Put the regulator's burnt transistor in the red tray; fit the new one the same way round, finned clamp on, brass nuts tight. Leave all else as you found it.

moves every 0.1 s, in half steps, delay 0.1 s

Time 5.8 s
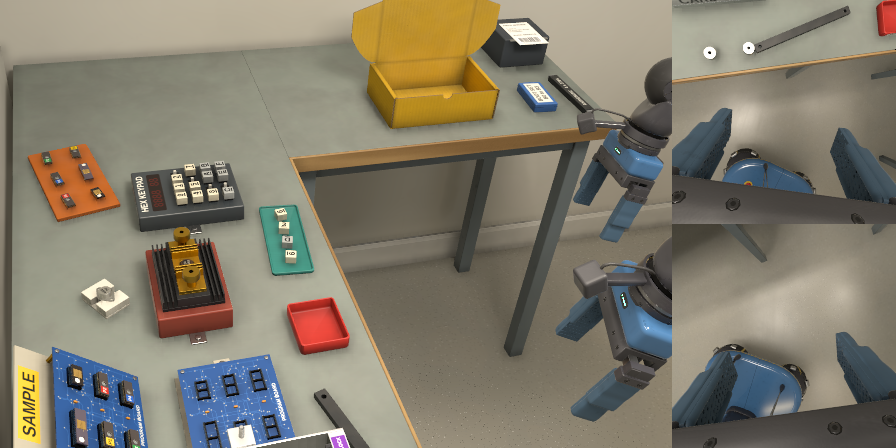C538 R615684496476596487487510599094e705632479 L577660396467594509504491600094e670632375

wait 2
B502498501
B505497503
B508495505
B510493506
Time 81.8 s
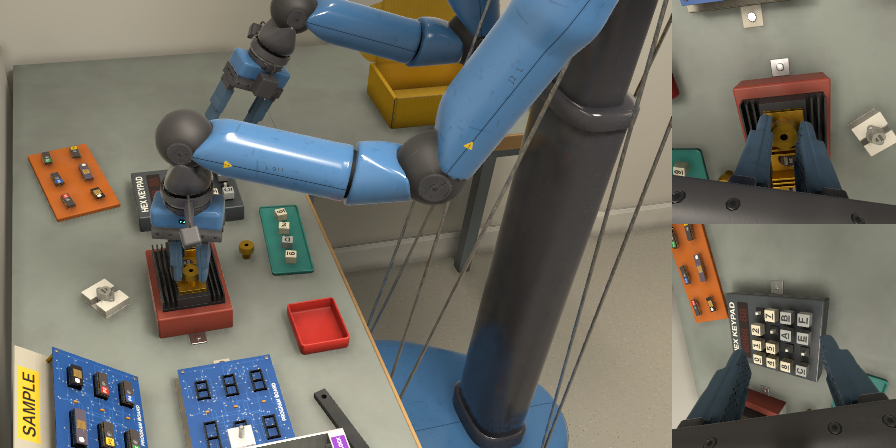C538 R468687553456589492579543543067e571647573 L463699469500600500401500489024e543644467

L500498500500382500500
L500498500500382500500
L500498500500382500500
L502498501500384500500
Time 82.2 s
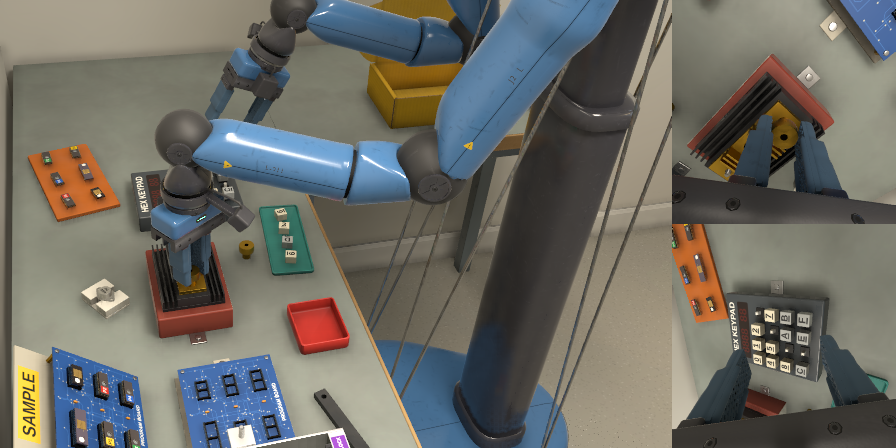C538 R468687553456589492579543543067e571647573 L463699469500600500447500415024e543644467

L502498501500384500500
L502498501500382500500
L500498500500382500500
L500498500500382500500
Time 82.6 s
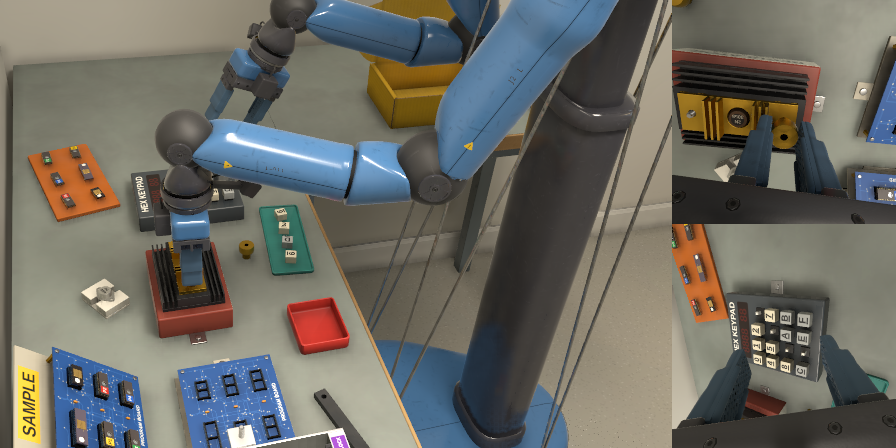C538 R468687553456589492579543543067e571647573 L463699469500600500533500405024e543644467

L500498500500382500500
L500498500500382500500
L502498501500382500500
L502498501500382500500
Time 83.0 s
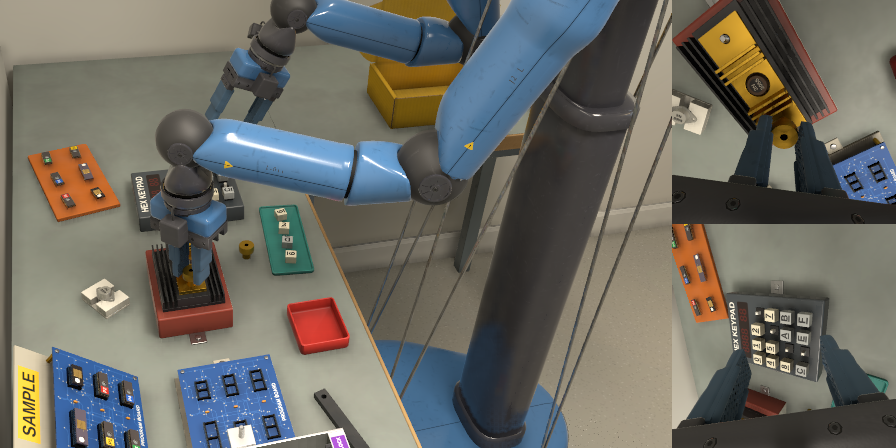C538 R468687553456589492579543543067e571647573 L463699469500600500594500467024e543644467

L500498500500382500500
L500498500500382500500
L500498500500382500500
L500498500500382500500
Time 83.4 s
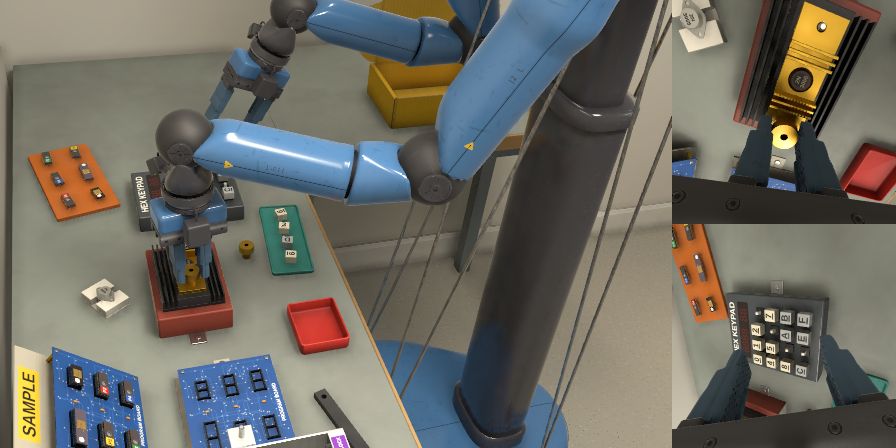C538 R468687553456589492579543543067e571647573 L463699469500600500585500553024e543644467

L500498500500390500510
L500498500500432500509
hold
hold
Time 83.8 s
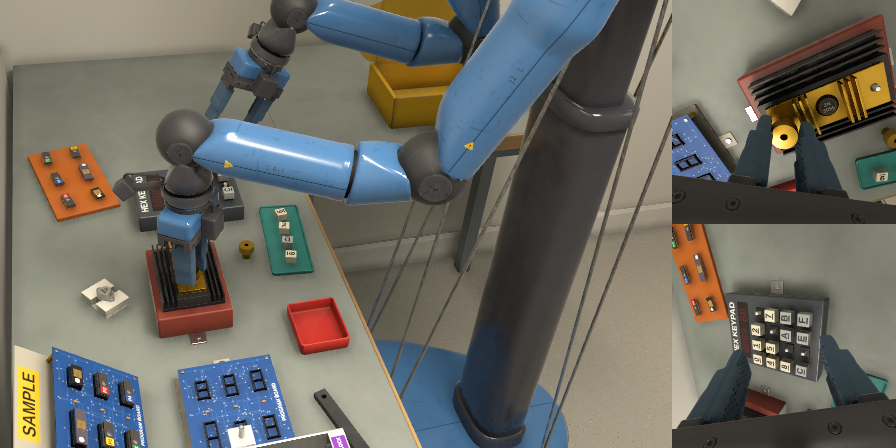C538 R468687553456589492579543543067e571647573 L463699469500600500527500596031e543644467

L502500501500508500500
L502500501500550500500
L500500500500594500500
L500500500500614500500
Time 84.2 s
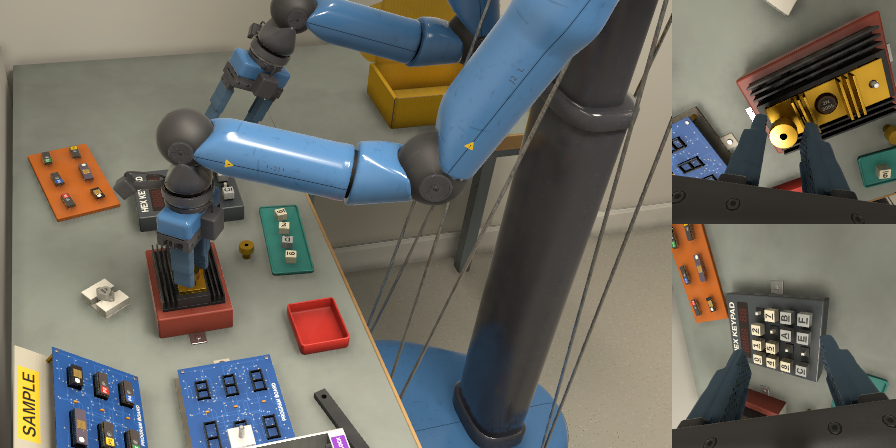C538 R468687553456589492579543543067e571647573 L463699469500600500541500591033e543644467

L500500500500618500500
L500500500500618500500
L500500500500618500500
L500498500500618500500
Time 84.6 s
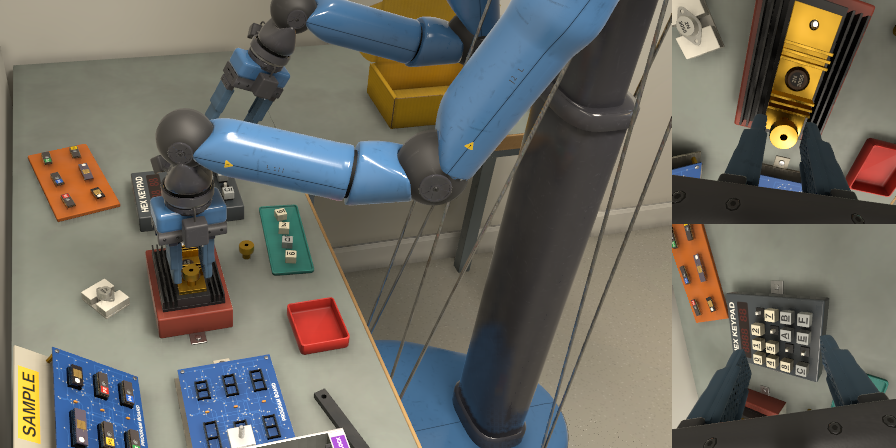C538 R468687553456589492579543543067e571647573 L463699469500600500596500526033e543644467

L500498500500618500500
L500500500500618500500
L502500501500618500500
L502500501500618500500
